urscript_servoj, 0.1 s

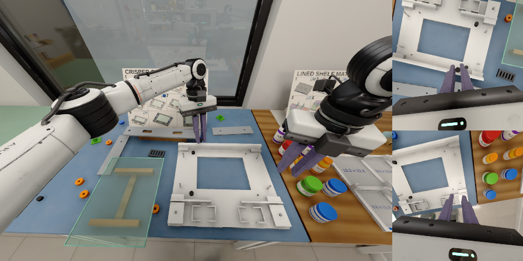R joints 103 63 -85 130 -75 99 -92, 331 -240 183, 0 0 -100, -33 -94 0, 24. L joints 87 1 -84 48 100 -99 70, 505 -9 99, -28 -10 -95, -36 93 1, 15. Torso joints 379. Base. Camera 151 2 501, 71 2 -71, 2 -100 0
servoj([1.7954, 1.0962, -1.4847, 2.2671, -1.3042, 1.7245, -1.6065]) # right
rq_move(207) # right
servoj([1.5115, 0.0088, -1.4684, 0.8431, 1.7402, -1.7210, 1.2210]) # left
rq_move(226) # left
set_torso([0.379])
set_base([0.000, 0.000, 0.0000])

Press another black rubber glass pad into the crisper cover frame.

servoj([1.8021, 1.0945, -1.4799, 2.2645, -1.2952, 1.7317, -1.6056]) # right
servoj([1.5122, -0.0097, -1.4696, 0.9538, 1.7507, -1.6015, 1.6300]) # left
rq_move(255) # left
set_torso([0.376])
